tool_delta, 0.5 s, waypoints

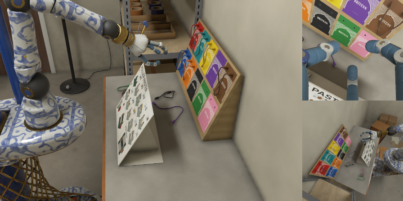R 33 584 1176, 78 57 25, 27 6 -96, 44, tips 0 -30 147, 26 15 147, -26 15 147. Base. Camera 963, 0 57 82, 100 1 0

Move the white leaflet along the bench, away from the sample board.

R436537445506448472499m500500500 B500500500
